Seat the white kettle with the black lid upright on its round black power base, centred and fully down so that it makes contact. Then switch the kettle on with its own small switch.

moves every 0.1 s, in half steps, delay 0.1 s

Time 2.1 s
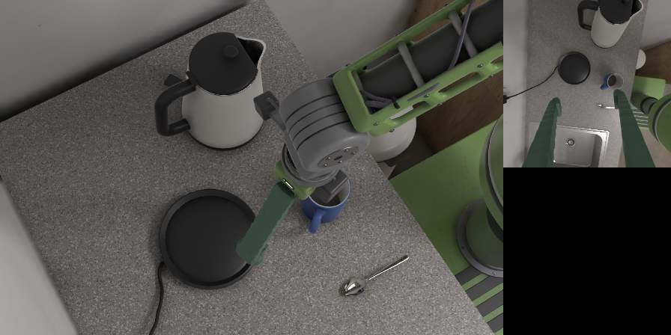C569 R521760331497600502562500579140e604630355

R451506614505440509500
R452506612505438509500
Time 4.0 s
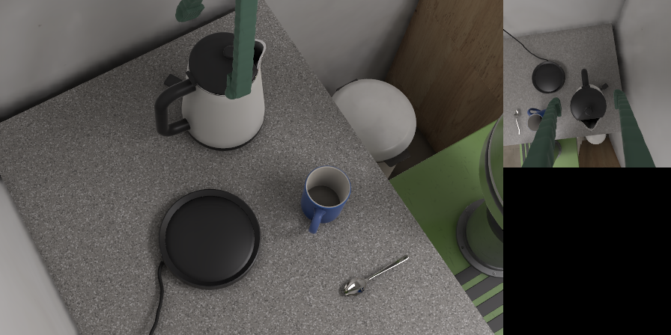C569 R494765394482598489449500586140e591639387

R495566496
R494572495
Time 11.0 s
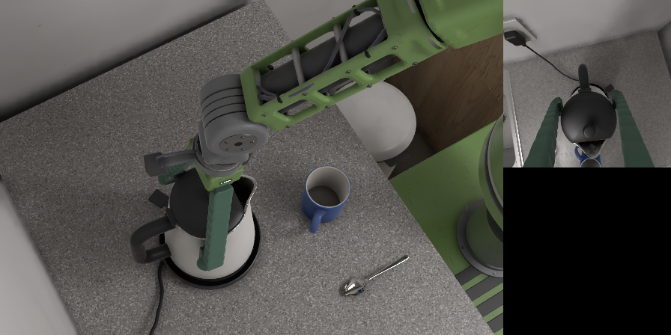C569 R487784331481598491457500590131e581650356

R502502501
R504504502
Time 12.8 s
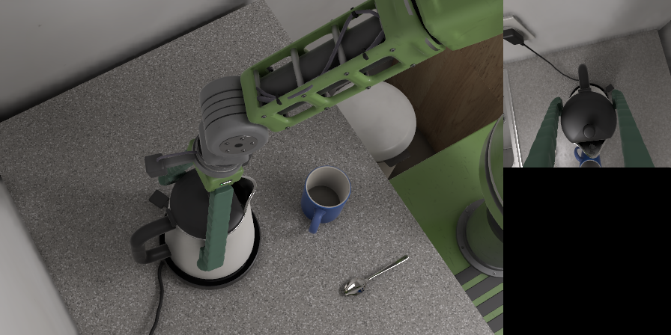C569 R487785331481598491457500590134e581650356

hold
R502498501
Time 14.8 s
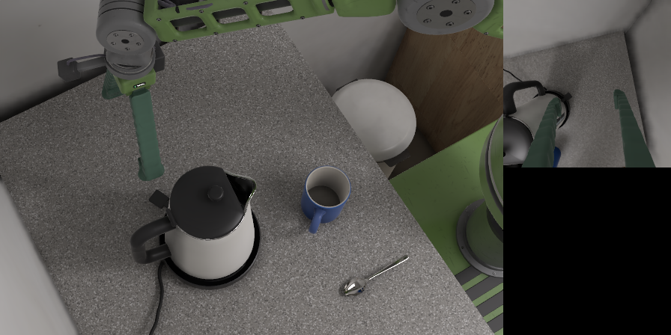C569 R462793369491599495457501590140e560682373

R504590497
R501574498
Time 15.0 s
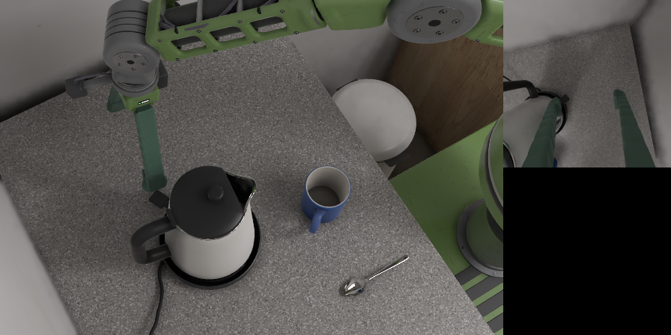C569 R462804369491599495457501590140e559687373

R501550498
R501530498
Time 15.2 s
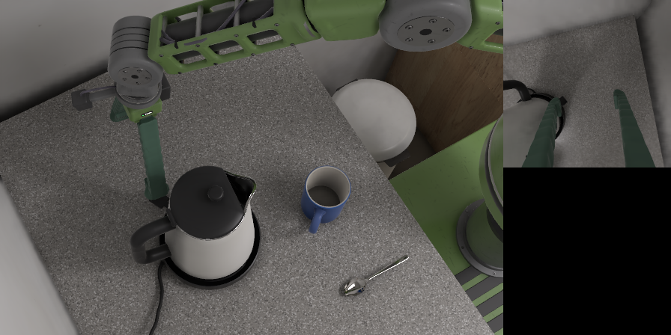C569 R462812368491599495457501590140e558691373

R500522500
R500522500
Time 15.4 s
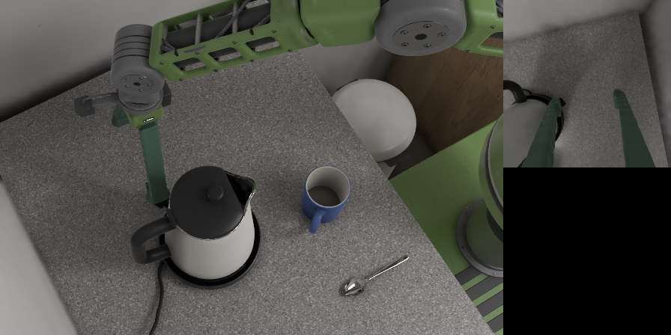C569 R462815368491599495457500590140e557692373

R500518500
R500518500
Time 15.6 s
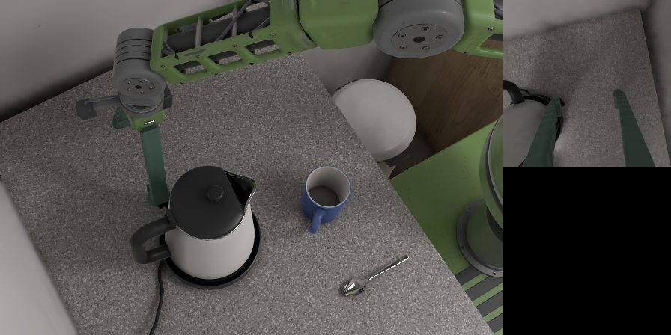C569 R462816368491599495457501590140e557693373

R500510500
R500504500502500501500
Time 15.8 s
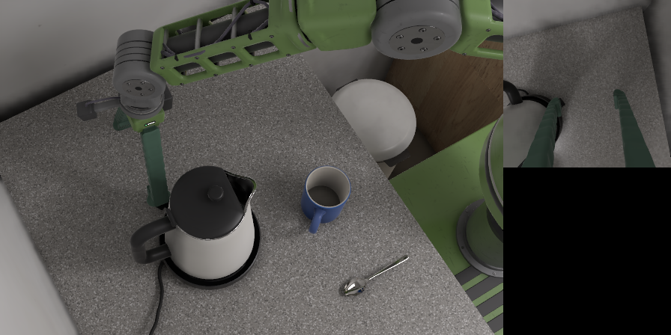C569 R462817368491599494457501590140e557694373

R499478502
R496444503
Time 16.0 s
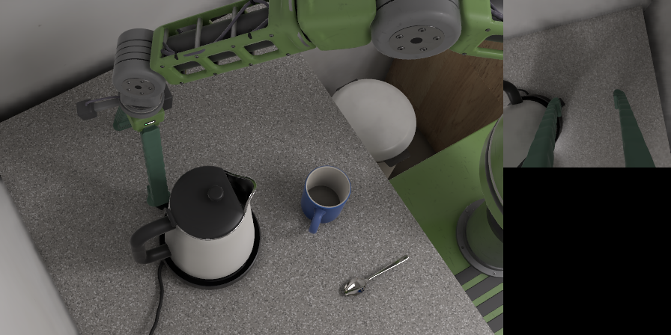C569 R463817368491599494457501590140e557693373

R491414505
R487402509
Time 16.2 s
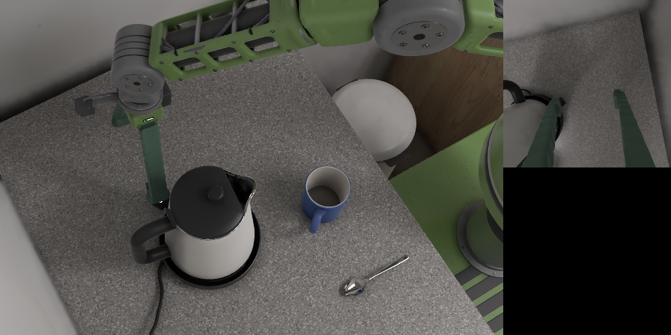C569 R462809369490599495457500590140e559688373

R481398513
R477402516
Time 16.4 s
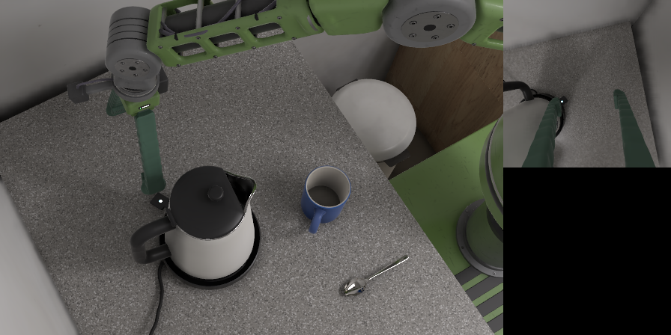C569 R460798370490599495457500590140e560684374

R481420513
R486446511
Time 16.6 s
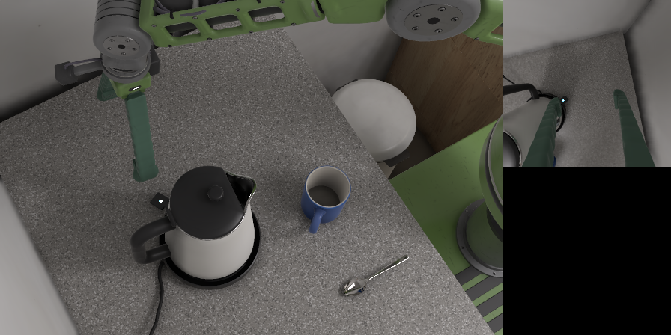C569 R458787372490599495457500590140e560684374

R493472506
hold
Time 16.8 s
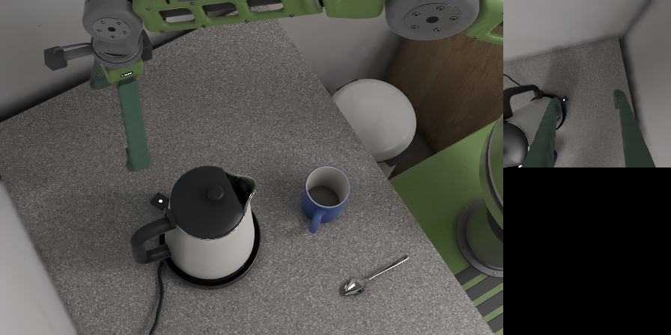C569 R456782373490599495457500590140e560685375

R500500500
hold
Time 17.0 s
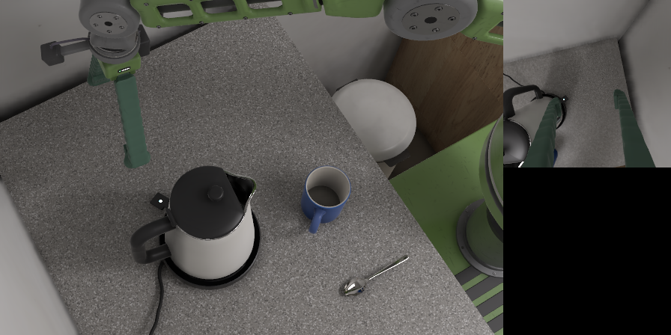C569 R456782373491599495457500590140e560685375

hold
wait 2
R498502499
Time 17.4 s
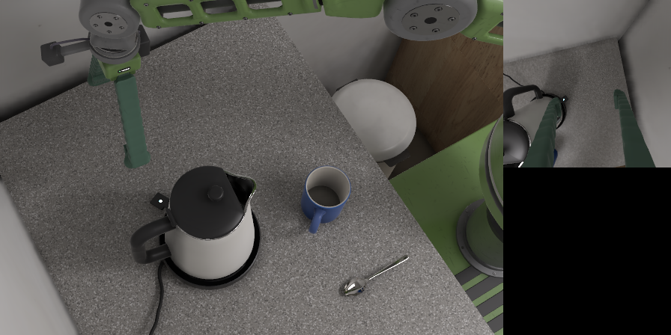C569 R456782373491599495457500590140e560685375

hold
hold
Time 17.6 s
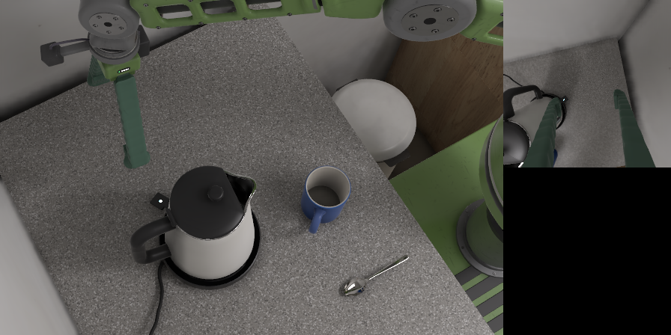C569 R456782372491599495457500590140e559686375

hold
hold
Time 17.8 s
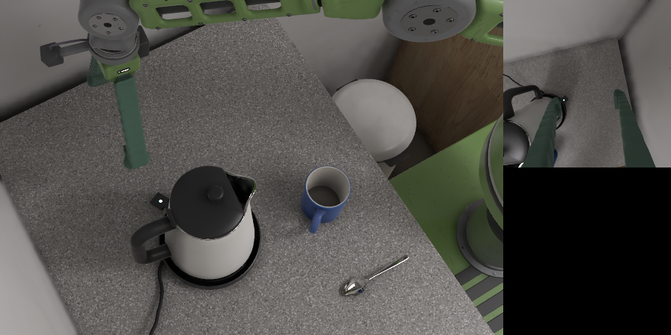C569 R456782372491599495457500590140e559686375

hold
hold
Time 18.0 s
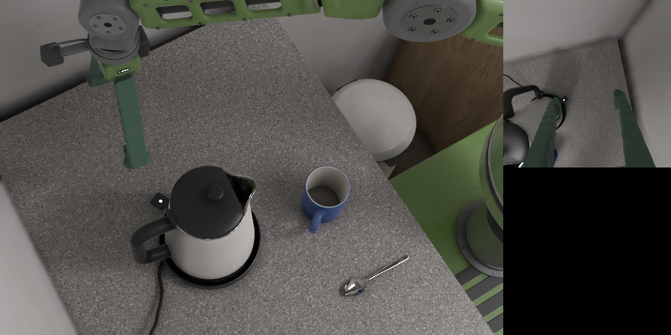C569 R456782372491599495457500590140e559686375

hold
hold
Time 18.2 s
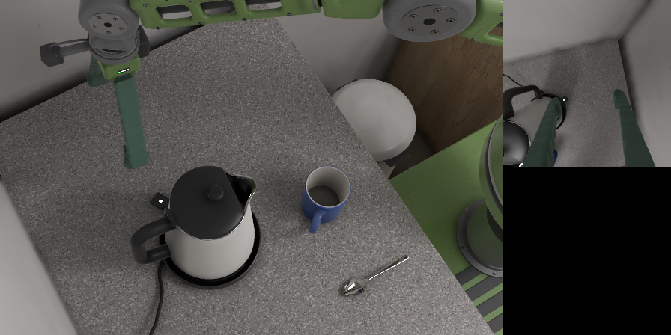C569 R456782372491599495457500590140e559686375

hold
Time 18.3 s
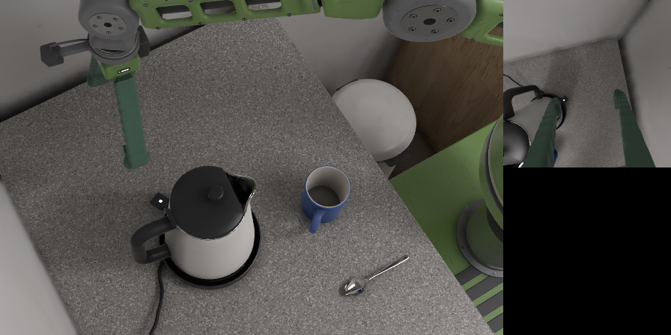C569 R456782372491599495457500590140e559686375

hold
hold
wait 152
done
